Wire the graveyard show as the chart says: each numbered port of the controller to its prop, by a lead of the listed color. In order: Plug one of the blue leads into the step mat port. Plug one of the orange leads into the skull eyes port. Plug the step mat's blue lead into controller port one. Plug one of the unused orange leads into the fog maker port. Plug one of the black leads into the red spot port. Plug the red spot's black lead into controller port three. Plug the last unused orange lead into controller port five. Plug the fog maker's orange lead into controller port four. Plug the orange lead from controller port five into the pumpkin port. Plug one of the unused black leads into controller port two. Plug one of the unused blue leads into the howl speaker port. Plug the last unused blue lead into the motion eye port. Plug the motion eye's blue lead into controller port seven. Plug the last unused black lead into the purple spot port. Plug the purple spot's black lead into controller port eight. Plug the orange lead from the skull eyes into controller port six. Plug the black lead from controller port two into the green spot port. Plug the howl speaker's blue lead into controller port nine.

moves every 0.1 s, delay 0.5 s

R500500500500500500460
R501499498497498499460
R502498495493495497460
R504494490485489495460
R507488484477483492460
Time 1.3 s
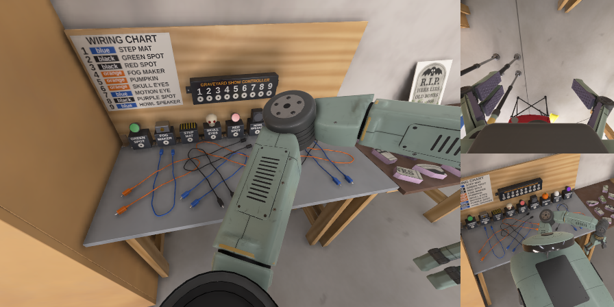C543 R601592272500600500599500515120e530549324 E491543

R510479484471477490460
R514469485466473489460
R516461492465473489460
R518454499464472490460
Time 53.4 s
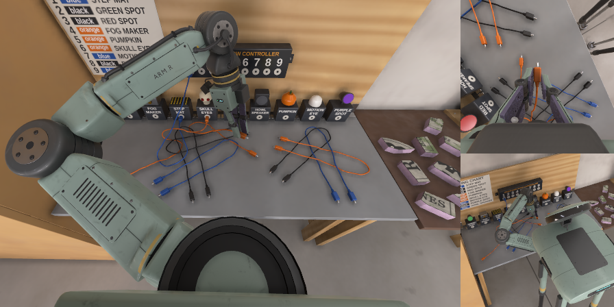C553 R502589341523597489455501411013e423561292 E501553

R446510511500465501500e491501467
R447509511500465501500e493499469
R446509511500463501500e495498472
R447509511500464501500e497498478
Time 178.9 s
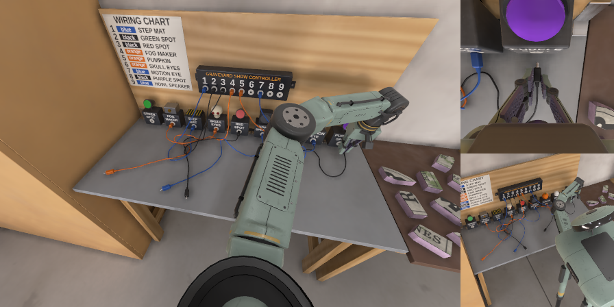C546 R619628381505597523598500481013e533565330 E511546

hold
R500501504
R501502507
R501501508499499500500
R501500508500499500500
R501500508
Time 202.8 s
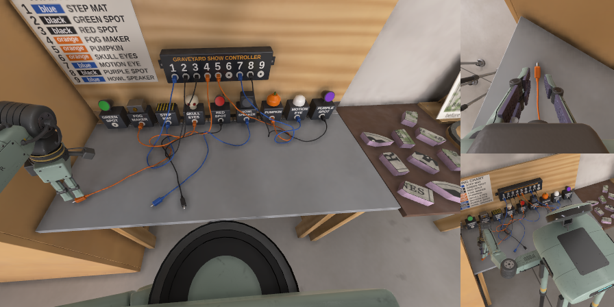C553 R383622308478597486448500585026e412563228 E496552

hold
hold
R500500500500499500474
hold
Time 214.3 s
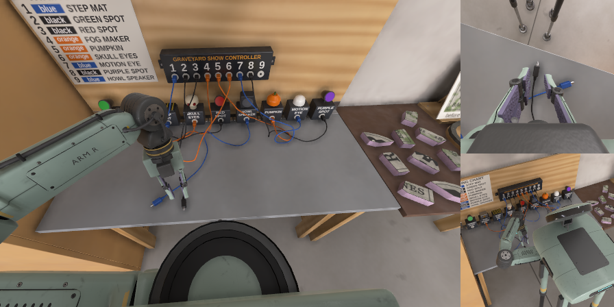C553 R462618306509596475407500464026e411557243 E496552

R500500501
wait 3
R501504500500505500500
R503507500500510500500
R504510500500512500500
R503513500500511500500
R502517500500507500500e498508505
R501519500e498507502
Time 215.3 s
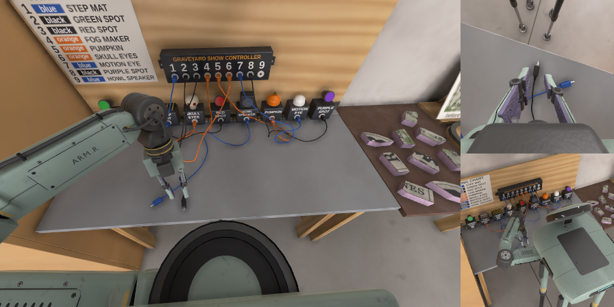C553 R462618306509596475406500465026e410558244 E496552

R500517500e499506501
R500512500
R500506500
R500503500
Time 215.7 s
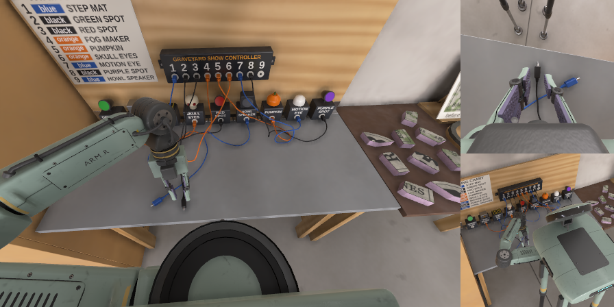C553 R463624306505596474402500481026e410562247 E496552

hold
hold
R500500500500500500474
hold
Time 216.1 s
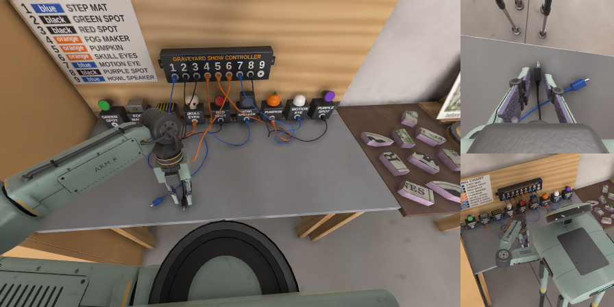C553 R464630306505596474402500481026e409564248 E496552

hold
hold
hold
hold
hold
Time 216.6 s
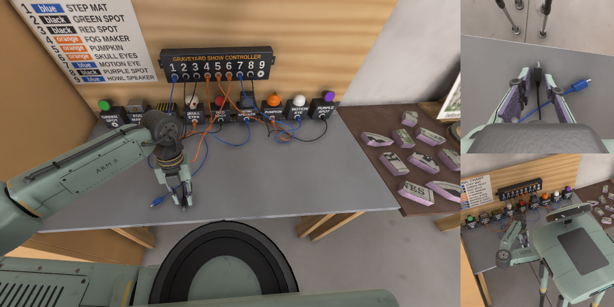C553 R464630306505596474402500481024e409564248 E496552

hold
hold
hold
R500491500
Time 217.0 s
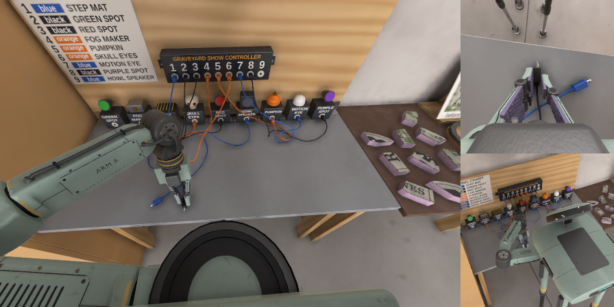C553 R464630306505596474402500481013e409564248 E496552

R500480500
R500464500e502482496
R500450500e505474496
R500439500500499500500e507470496
R498435501499496500500e508469495
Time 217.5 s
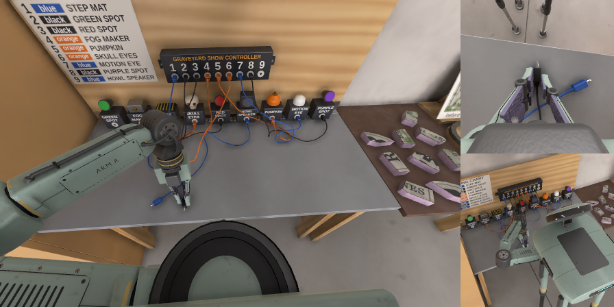C553 R464630306505596474402500481013e409563248 E496552

R489439507499486499500e509470493
R479450514499476499500e510474492
R468467521499469499500e508481493
R461487526499467500500e504489497
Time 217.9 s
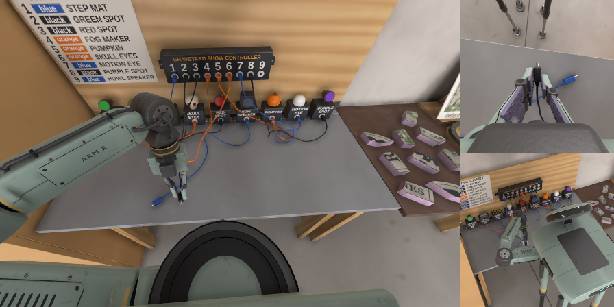C553 R463612306504597475402500481013e411553245 E496552

R457499529499464500500e502494499
R457506528500462500500e501497500
R458509527500461500500e501498500
R459509527501461501500e500499501
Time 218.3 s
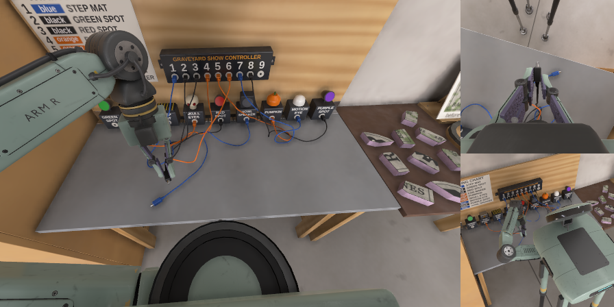C553 R457588310512597477410500457013e415542242 E496552

R461508526501461501500e495511503
R462508526501460500500e494515504
R462509526500461500500e497508504
R462509526500460500500
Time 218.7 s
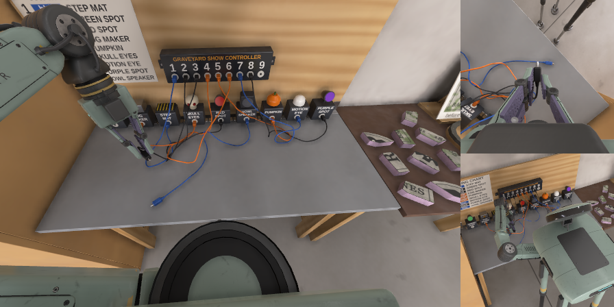C553 R439588322524596484445500416013e416541242 E496552

R461509526501459500500e495512506
R460510526501459500500e496512506
R459509527501460500500e498504509
R459509528501460501500e500499512
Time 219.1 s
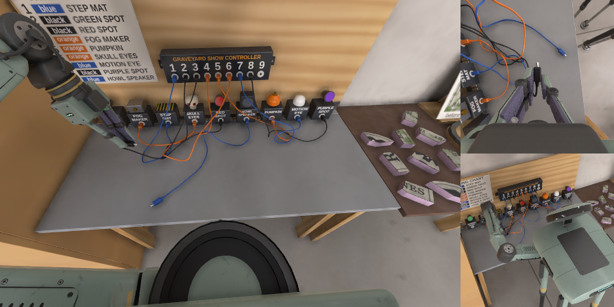C553 R423591333529596500500500400013e414545245 E496552

R459511528501461501500e501499514
R459515528501462501500e501500518
R461521529501463501500e500504521
R465529531501464501500e500508524
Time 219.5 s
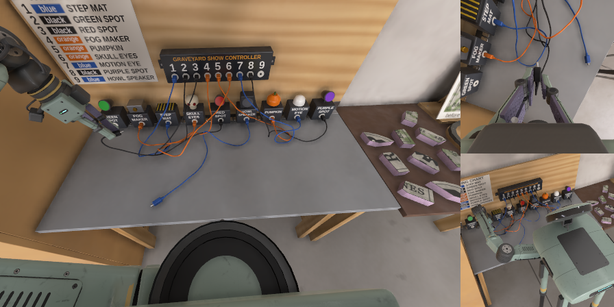C553 R406594344525595516556499417013e413548248 E496552

R477540529501468501500e500510522
R487548526501472501500e499513519
R493545523501483501500e499516518
R497538521501492501500
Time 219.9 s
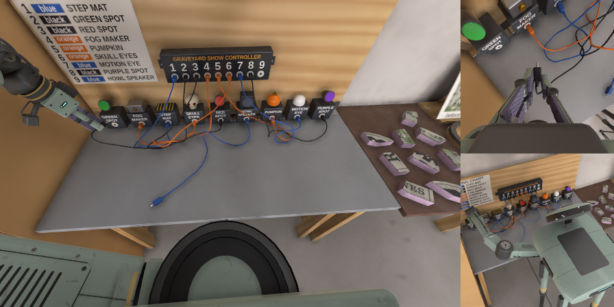C553 R388600356513595528592499460013e413549257 E496552

R499524517
R500513512
R499504506
R500502502
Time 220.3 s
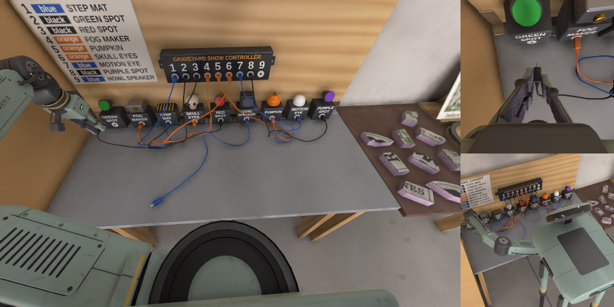C553 R380617368500595531600499503013e413555266 E496552

hold
hold
hold
hold
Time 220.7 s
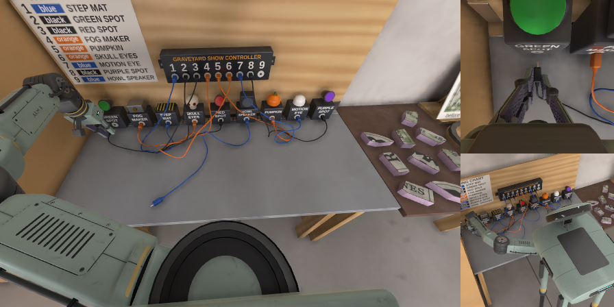C553 R379626374498595531600500507013e413559271 E496552

hold
hold
hold
R499500504497500500500
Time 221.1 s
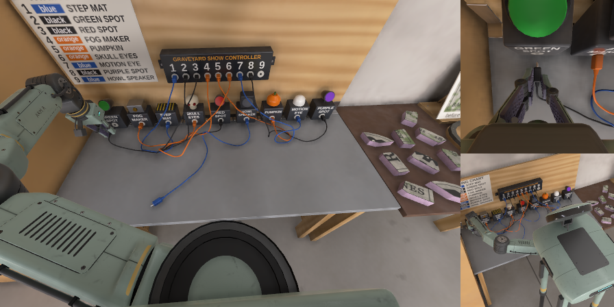C553 R379626375498595532600500507013e413559271 E496552

R499500508494500500500
R500500510
R500500509498499500500
R499499507
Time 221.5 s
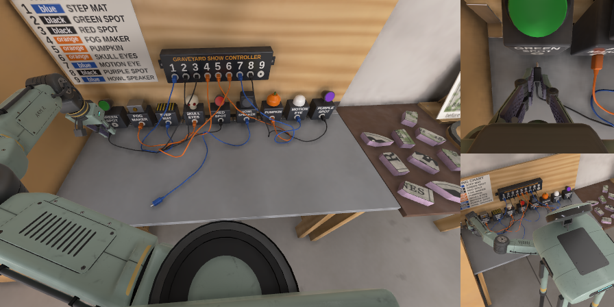C553 R379626375498595532600500507013e413559271 E496552

R500499508
R500500509
R500500509
R499500509
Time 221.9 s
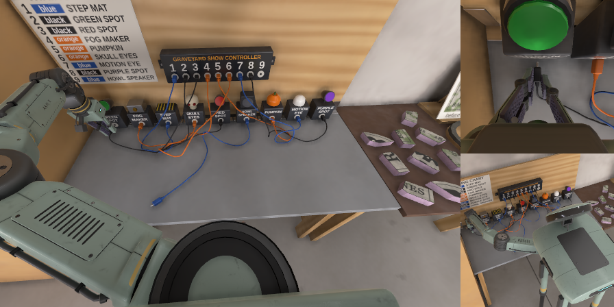C553 R379626378498596526600500507013e416560280 E496552

R499500509
hold
hold
R500500502
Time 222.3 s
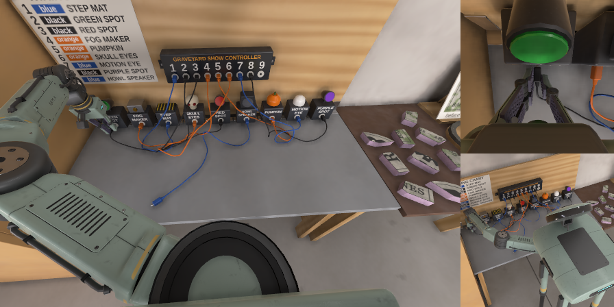C553 R379626380498597524600500508013e417562284 E496552

R500500499
hold
hold
hold
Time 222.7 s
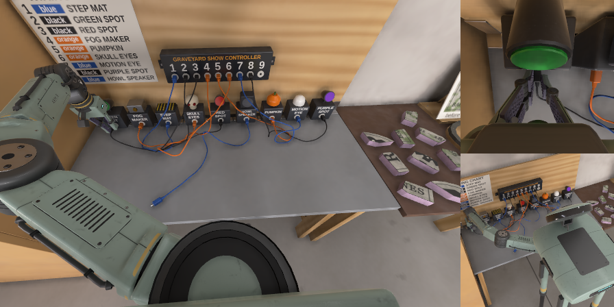C553 R378626381499597524600500507013e418562285 E496552

hold
R500499499
hold
hold
